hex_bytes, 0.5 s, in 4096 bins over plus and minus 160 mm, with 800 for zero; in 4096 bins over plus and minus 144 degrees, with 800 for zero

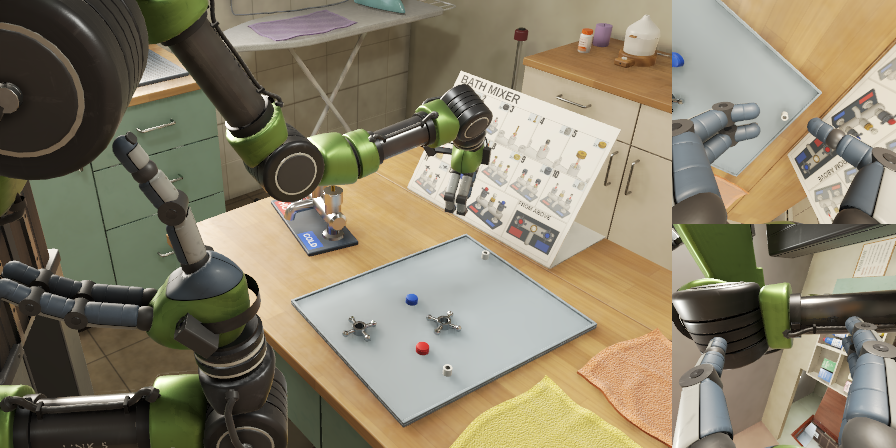R -191 262 421, -72 -69 -5, -69 72 -6, 126, tips 0 -75 146, 12 74 147, -12 74 147. L 248 687 1168, -1 100 0, 41 1 91, 46, tips 0 32 130, 12 -31 131, -12 -31 131. Base. Camera 1666, 0 53 85, 100 0 0

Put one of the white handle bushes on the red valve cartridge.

80080080080080080000080080080080080080080080080061685AA298027FF81EA14800800800800800800800800800800800800
